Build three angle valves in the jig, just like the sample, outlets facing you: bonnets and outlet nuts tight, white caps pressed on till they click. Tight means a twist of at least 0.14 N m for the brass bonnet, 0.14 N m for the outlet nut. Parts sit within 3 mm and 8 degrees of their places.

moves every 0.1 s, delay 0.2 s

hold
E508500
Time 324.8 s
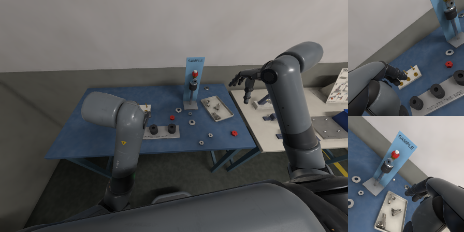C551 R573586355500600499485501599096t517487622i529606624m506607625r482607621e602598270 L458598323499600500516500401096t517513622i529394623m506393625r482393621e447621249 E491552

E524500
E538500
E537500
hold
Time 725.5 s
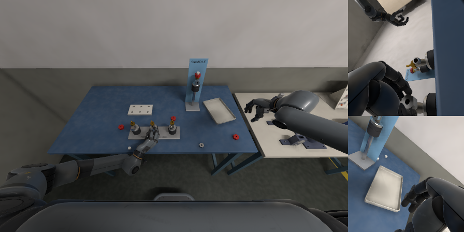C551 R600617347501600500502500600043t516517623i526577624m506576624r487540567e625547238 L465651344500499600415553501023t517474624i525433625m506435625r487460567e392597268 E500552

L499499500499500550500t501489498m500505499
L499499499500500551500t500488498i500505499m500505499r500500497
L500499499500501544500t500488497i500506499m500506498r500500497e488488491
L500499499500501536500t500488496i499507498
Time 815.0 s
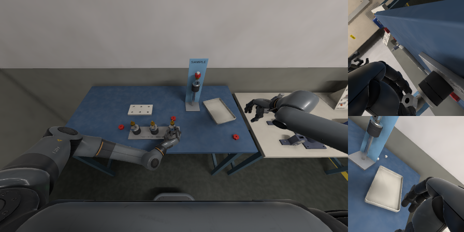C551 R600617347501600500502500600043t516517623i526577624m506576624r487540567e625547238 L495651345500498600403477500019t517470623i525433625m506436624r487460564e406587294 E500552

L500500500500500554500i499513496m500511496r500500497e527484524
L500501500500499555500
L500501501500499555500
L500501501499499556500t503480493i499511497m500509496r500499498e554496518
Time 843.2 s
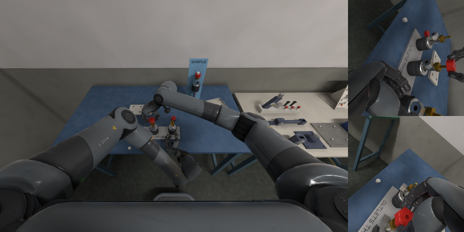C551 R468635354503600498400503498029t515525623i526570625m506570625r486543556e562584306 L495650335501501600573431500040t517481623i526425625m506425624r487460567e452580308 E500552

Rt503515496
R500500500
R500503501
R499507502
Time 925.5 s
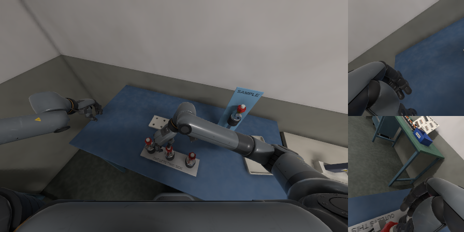C551 R488634312502600501406503467022t517528624i525566624m506567625r487540566e586600283 L397617347499600501497501400027t517475624i525432624m506431624r487460567e372528247 E500552

R502504500
R501500501t500497501
R501497501
Rt500499501
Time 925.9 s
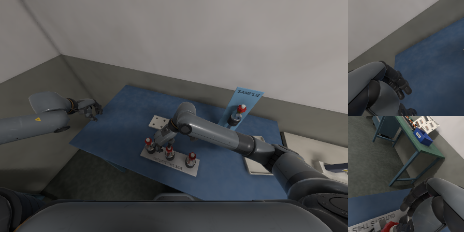C551 R488634311503600500406503467023t517527623i525566624m506567625r487540566e587599283 L397617347499600501497501400027t517475624i525432624m506431624r487460567e372528246 E500552

R500500499t500501500
R500503499t500502500
R500505500
R500504500t500502500
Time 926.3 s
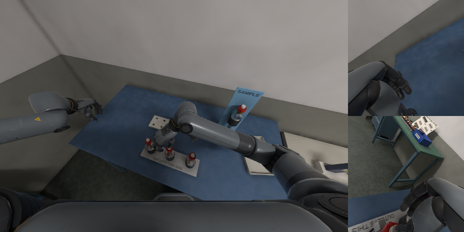C551 R488634311502600500406502467025t517525624i525566624m506567625r487540566e587599283 L397617347499600501497501400027t517475624i525432624m506431624r487460567e372528246 E500552

hold
hold
hold
R500501500
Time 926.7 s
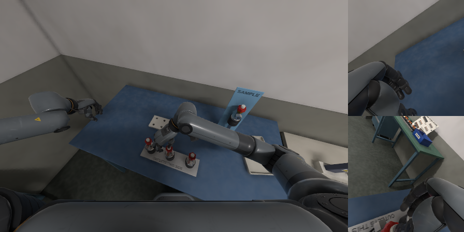C551 R488634312502600500406502467023t517527624i525566624m506567625r487540566e587599283 L397617347499600501497501400027t517475624i525432624m506431624r487460567e372528246 E500552

R500498500
R500497501
R499498501
R499502500
R500505500
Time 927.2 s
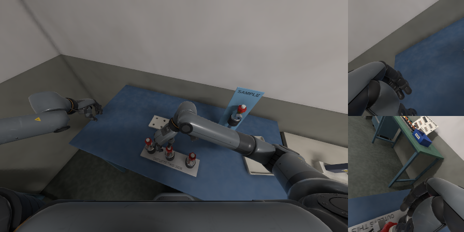C551 R488633312502600500406502467022t517528624i525566624m506567625r487540566e587599282 L398617347499600501497501400027t517475624i525432624m506431624r487460567e373528246 E500552

R500506500
R500506500
R501508500t500499500
R501509501
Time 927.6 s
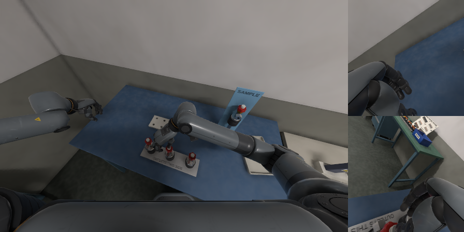C551 R488634312502600500406502467022t517528624i525566624m506567625r487540566e587599283 L397617347499600501497501400027t517475624i525432624m506431624r487460567e372528246 E500552

R501510501t499498500
R501511500
R501512500t499497501
R501513500t499496501
hold
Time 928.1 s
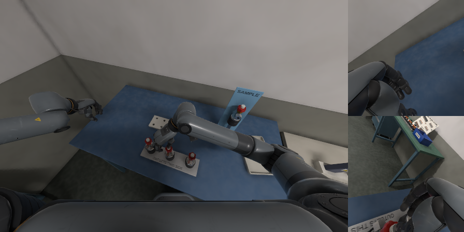C551 R488634312502600500406502467021t517529623i525566624m506567625r487540566e586599283 L397617347499600501497501400027t517475624i525432624m506431624r487460567e372528247 E500552

R501512501
R501508501t499496502
R501504501t499495502
R501500501t499496502
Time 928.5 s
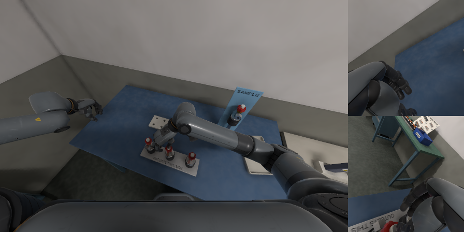C551 R487634312503600501406503467021t517529623i525566624m506567625r487540566e586599284 L397617347499600501497501400027t517475624i525432624m506431624r487460567e372528247 E500552

R501497500
R501498500
R500501500t500502499
R500504500
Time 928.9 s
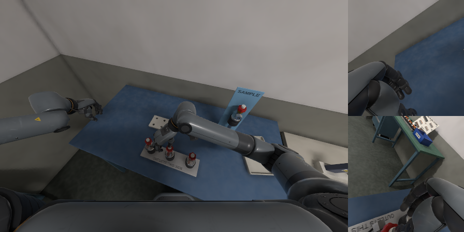C551 R488633312502600500406502467026t516524625i525566624m506567625r487540566e587599283 L398617347499600501497501400027t517475624i525432624m506431624r487460567e373528246 E500552

R500505500t501503499
hold
Rt501502499
Rt501503500
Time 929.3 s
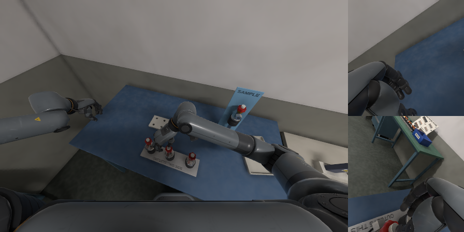C551 R488634312502600500405502467024t516526624i525566624m506567625r487540566e587599283 L397617347499600501497501400027t517475624i525432624m506431624r487460567e372528246 E500552

hold
R500503499
R500501499
R500498499
R501498499
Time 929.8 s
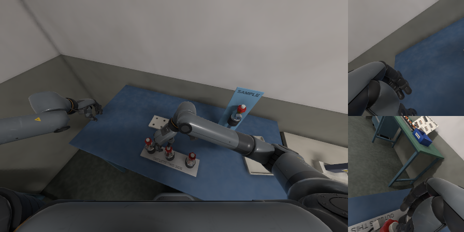C551 R488634312502600500406502467023t517527624i525566624m506567625r487540566e587599283 L397617347499600501497501400027t517475624i525432624m506431624r487460567e372528246 E500552

R502499499
R502502498t500499500
R501504499
R501505500
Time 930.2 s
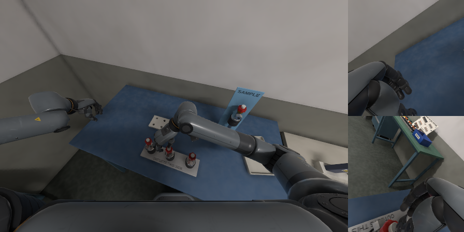C551 R488633311502600500406502467021t517529624i525566624m506567625r487540566e587599282 L398617347499600501497501400027t517475624i525432624m506431624r487460567e373528246 E500552

R500507500t500499500
R500508500
R501509500t500498500
R501510500
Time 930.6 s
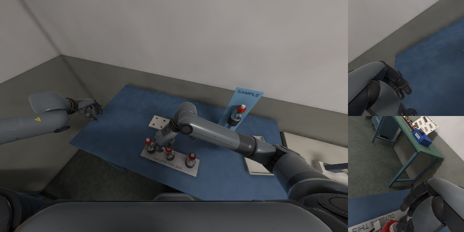C551 R488634312502600500406502467022t517528623i525566624m506567625r487540566e587599283 L397617347499600501497501400027t517475624i525432624m506431624r487460567e372528247 E500552

R501511500
R501512500t499498501
R501513500
Rt500498502
R501512500t500497502
R501509500
R501505501
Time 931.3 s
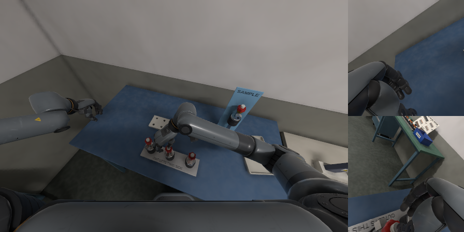C551 R488634312502600501406503467022t516528623i525566624m506567625r487540566e587599283 L397617347499600501497501400027t517475624i525432624m506431624r487460567e372528247 E500552

R501501501t501499501
R501497500
hold
R500501499t501501499
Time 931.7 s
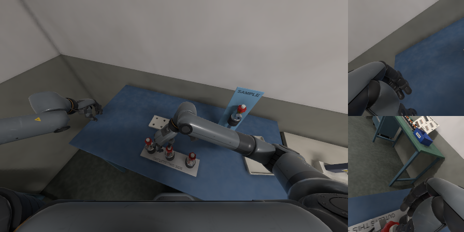C551 R488634311503600500406503467024t516526624i525566624m506567625r487540566e587599283 L398617347499600501497501400027t517475624i525432624m506431624r487460567e372528246 E500552

R500504500t500502499
R500505500
hold
hold
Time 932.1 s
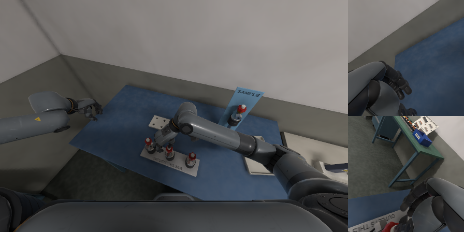C551 R488634311502600500406502467024t517526624i525566624m506567625r487540566e587599282 L397617347499600501497501400027t517475624i525432624m506431624r487460567e372528246 E500552

R500501501
R500498501
R504498502
R510499503
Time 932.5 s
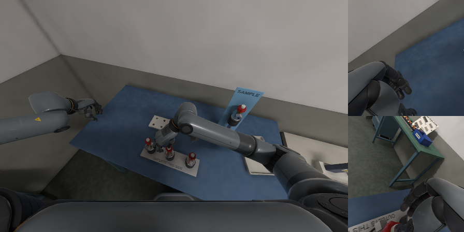C551 R488634311502600500406502467023t517527624i525566624m506567625r487540566e587599282 L397617347499600501497501400027t517475624i525432624m506431624r487460567e372528246 E500552

R513503503
R512507503
R507509502
R502508501
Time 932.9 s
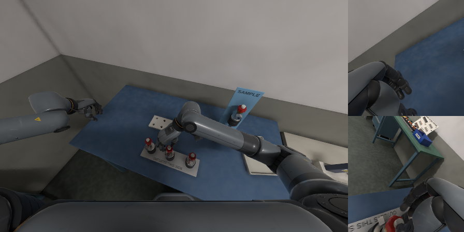C551 R492634312502600500406501467023t517527624i525566624m506567625r487540566e590598281 L398617347499600501497501400027t517475624i525432624m506431624r487460567e372528246 E500552

hold
R499501500
hold
hold
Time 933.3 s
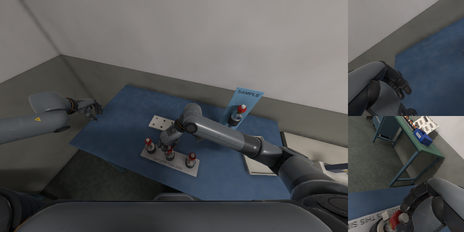C551 R494637313502600499406501467023t517527624i525566624m506566624r487540566e591598280 L398617347499600501497501400027t517475624i525432624m506431624r487460567e373528246 E500552

R501501500t500503500i500498500m500498500
R500502500t500505500i500496500m500495500
hold
Rt500505500i500496500m500501500
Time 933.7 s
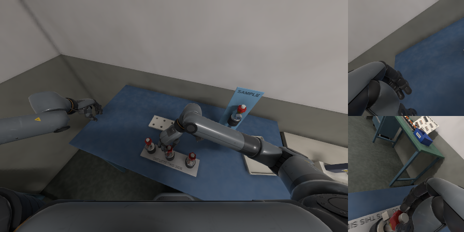C551 R494637313502600500406501467020t517529624i525565624m506565624r487540566e591599280 L397617347499600501497501400027t517475624i525432624m506431624r487460567e372528246 E500552

Rt500501500i500501500m500501500
Rt500504499i500498500m500499500
R501501500t501507498i500496499m500497500r500500497
Rt501509497i500495498m500495499
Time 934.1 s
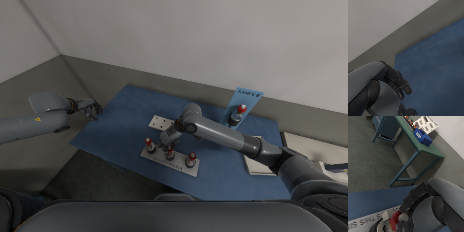C551 R494637313502600500406501467015t517532624i525564625m506563624r487540566e591599280 L397617347499600501497501400027t517475624i525432624m506431624r487460567e372528246 E500552

R500500500m500497499r500500497
R500499500r500500497
R500496500r500500497
R500495500r500500497
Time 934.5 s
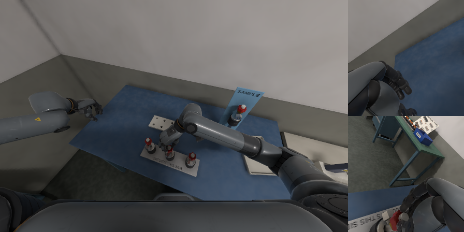C551 R494637313502600499406501467013t516533623i525565625m506561624r487540563e591599280 L398617347499600501497501400027t517475624i525432624m506431624r487460567e373528246 E500552

R500496500r500500497
hold
Rr500501498
hold
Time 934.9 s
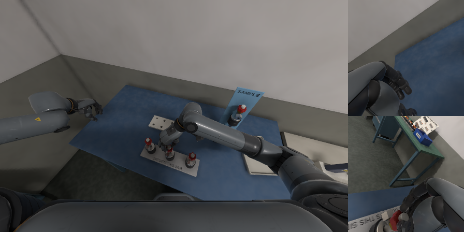C551 R494636313502600499406501467013t516533623i525565624m506561624r487540559e591598280 L398617347499600501497501400027t517475624i525432624m506431624r487460567e372528246 E500552

R500500500
R500502500r500501498
R500503500
R500503500
R500503500
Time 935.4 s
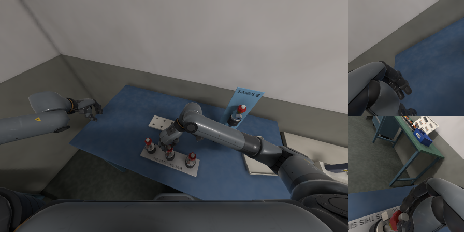C551 R494636313502600499406501467013t516533623i525565624m506561624r487542558e591598280 L397617347499600501497501400027t517475624i525432624m506431624r487460567e372528246 E500552

hold
hold
Rr500501500
Rt501504499i500496499m500501500r500500502
R501500499t501497500i500501500m500505501r500498506
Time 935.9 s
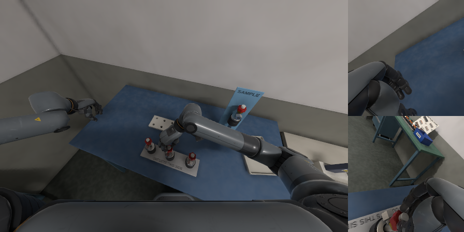C551 R493637313502600500406501467013t516533623i525565624m506561624r487542556e591599280 L397617347499600501497501400027t517475624i525432624m506431624r487460567e372528246 E500552

Rt500493500i500503500m500507501r500498507
R500500500t500492500i500504500m500507501
Rt500494501m500506501r500500505
R500496500m500505501r500500504
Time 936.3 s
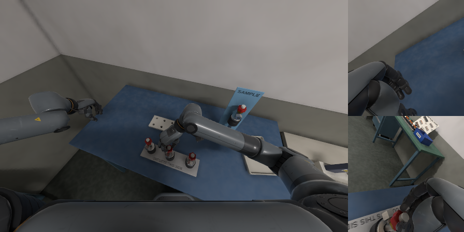C551 R494637313502600500406501467020t517529623i525567625m506565624r487541562e591598280 L397617347499600501497501400027t517475624i525432624m506431624r487460567e372528246 E500552

R500491500
R500486500m500501500
R500484500m500499500
R500483500m500498500
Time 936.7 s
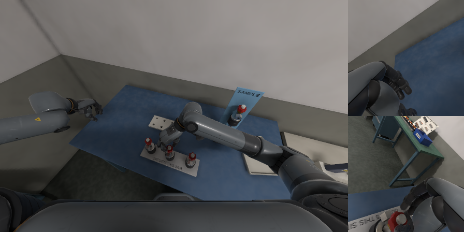C551 R494634313502600499406501467028t517525624i525569624m506570625r487541567e591598280 L398617347499600501497501400027t517475624i525432624m506431624r487460567e372528246 E500552

R500484500
R500490500
hold
hold
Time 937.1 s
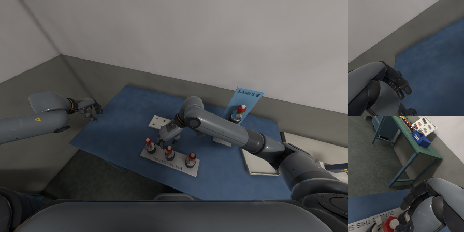C551 R493627313502600500405501467028t517525624i526569624m506569625r487541567e591596282 L397617347499600501497501400027t517475624i525432624m506431624r487460567e372528246 E500552

hold
R502497503500498502500
R503495508499494505500
R506500517499489511500
R509505522499485518500
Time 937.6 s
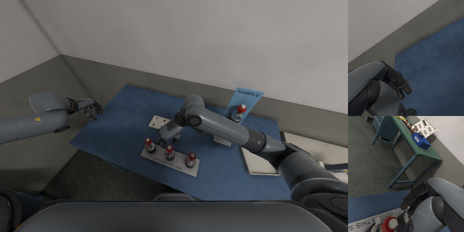C551 R494626314499600499406499465027t517525624i526569624m506568625r487541567e592596283 L398617347499600501497501400027t517475624i525432624m506431624r487460567e373528246 E500552

R509503520499483527500
R506499513500483535500
R503496506501484540500
R501496501502487541500
